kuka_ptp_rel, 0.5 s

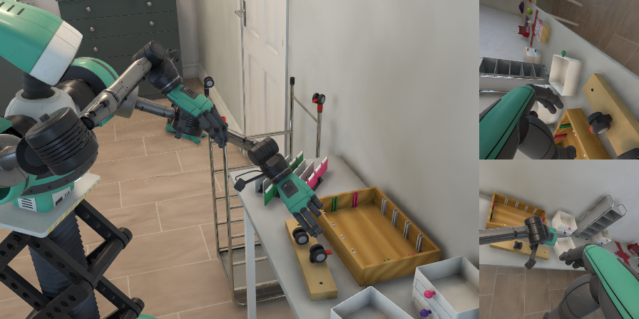R joints 119 18 -83 106 -102 96 -93, 427 57 395, 0 0 -100, 100 0 0, 96, tips 15 -12 123, 21 106 124, 4 106 125, -13 107 122, -28 104 102. L joints 68 26 -62 73 47 -49 -29, 695 99 156, 49 28 -82, -48 88 1, 62, tips 15 -8 124, 24 -85 125, 6 -85 125, -10 -40 66, -22 -39 60. Torso joints 264. Base. Camera 830 -941 927, -26 83 -49, 96 28 -3

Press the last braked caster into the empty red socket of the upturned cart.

L: PTP_REL {A1 -2.16, A2 -2.56, A3 -0.97, A4 -4.44, A5 -1.66, A6 4.22, A7 -0.79}
L: GRIP(61.5)
